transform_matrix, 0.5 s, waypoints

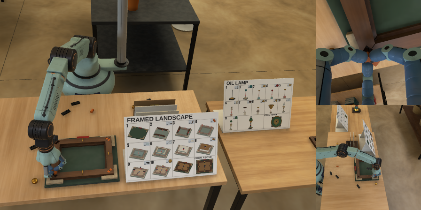R 643 -144 53, 4 5 -100, 71 71 6, 7, tips 0 -10 131, 10 5 132, -11 5 132. Base. Camera 1520 69 1221, -72 18 -67, 17 98 8
matrix: -0.707 0.706 0.041 0.643 0.707 0.706 0.048 -0.144 0.005 0.063 -0.998 0.053; gripper: 0.007; thumb: 0.000 -0.010 0.131; index: 0.010 0.005 0.132; middle: -0.011 0.005 0.132
base: 0.000 0.000 0.000

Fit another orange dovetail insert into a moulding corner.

matrix: -0.706 0.707 0.042 0.643 0.708 0.704 0.048 -0.145 0.005 0.064 -0.998 0.043; gripper: 0.000; thumb: 0.000 -0.006 0.129; index: -0.002 0.002 0.123; middle: 0.002 0.003 0.123
base: -0.001 0.000 0.000
